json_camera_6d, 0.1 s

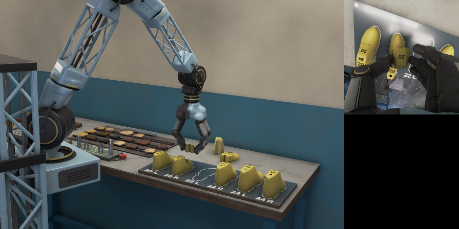R 72 122 1633, -1 97 23, 96 8 -28, 30, tips 0 -29 177, 30 33 178, 0 25 179, -30 34 178. Base. Camera 594, 3 -97 -23
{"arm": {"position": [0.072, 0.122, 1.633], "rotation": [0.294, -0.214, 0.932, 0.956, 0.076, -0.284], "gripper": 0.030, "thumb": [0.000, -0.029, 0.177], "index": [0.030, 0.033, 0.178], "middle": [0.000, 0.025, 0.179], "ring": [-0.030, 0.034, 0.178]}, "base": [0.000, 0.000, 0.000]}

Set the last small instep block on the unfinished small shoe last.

{"arm": {"position": [0.051, 0.125, 1.617], "rotation": [0.493, -0.183, 0.851, 0.870, 0.128, -0.476], "gripper": 0.015, "thumb": [0.000, -0.025, 0.176], "index": [0.030, 0.033, 0.178], "middle": [0.000, 0.017, 0.177], "ring": [-0.030, 0.034, 0.178]}, "base": [0.000, 0.000, 0.000]}
